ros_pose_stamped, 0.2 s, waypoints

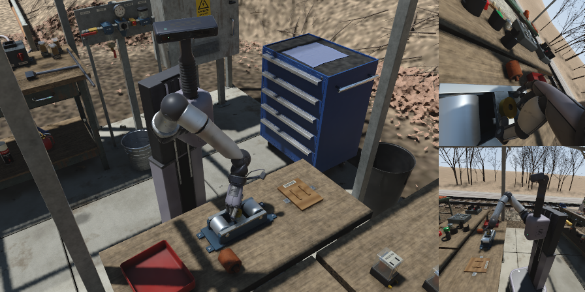R 463 -187 929, -1 1 -100, 41 -91 -1, 29, tips 13 11 90, 13 68 91, 5 37 62, -8 34 55. Base. Camera 1052 -826 1870, -58 56 -59, 72 69 -4
pose: {position: {x: 0.4629, y: -0.1866, z: 0.9285}, orientation: {x: -0.978, y: -0.208, z: 0.004, w: 0.004}}
gripper: {position: 0.0287}
thumb: {thumb_x: 0.0129, thumb_y: 0.0111, thumb_z: 0.0904}
index: {index_x: 0.0130, index_y: 0.0680, index_z: 0.0910}
middle: {middle_x: 0.0052, middle_y: 0.0368, middle_z: 0.0617}
ring: {ring_x: -0.0084, ring_y: 0.0339, ring_z: 0.0547}
base: {forward: 0.0000, left: 0.0000, turn_left: 0.000}

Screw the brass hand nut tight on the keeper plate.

pose: {position: {x: 0.4636, y: -0.1863, z: 0.9289}, orientation: {x: -0.866, y: -0.500, z: 0.002, w: 0.002}}
thumb: {thumb_x: 0.0122, thumb_y: 0.0103, thumb_z: 0.0909}
index: {index_x: 0.0129, index_y: 0.0680, index_z: 0.0910}
middle: {middle_x: 0.0052, middle_y: 0.0367, middle_z: 0.0623}
ring: {ring_x: -0.0084, ring_y: 0.0339, ring_z: 0.0549}
